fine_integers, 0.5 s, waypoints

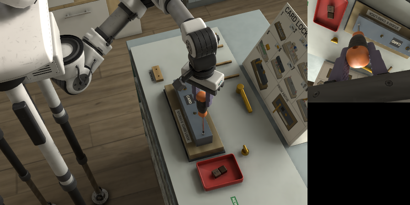R 606 -214 1128, 2 1 -100, -62 78 0, 31. Base. Camera 374 -912 2013, 8 64 -77, 97 -24 -10
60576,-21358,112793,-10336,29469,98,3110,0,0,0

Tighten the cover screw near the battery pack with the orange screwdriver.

60592,-21367,111920,-13316,28279,126,2264,-14,-7,1
